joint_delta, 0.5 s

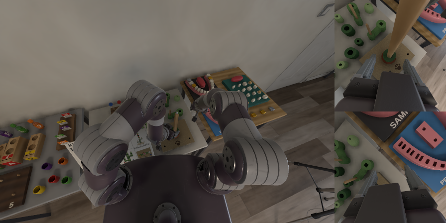R joints 5 -1 88 60 -39 11 53, 479 -254 173, 39 -15 -91, -36 -93 0, 78. L joints -42 27 42 118 2 -47 0, 346 -59 177, 50 -41 -76, -64 -77 -1, 78. Torso joints 751. Base. Head -4 57. Camera 12 -8 894, 55 -4 -84, -7 -100 0

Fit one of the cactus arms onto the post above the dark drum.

R428813276369713660492500 L580283393659504688501500 B500500500
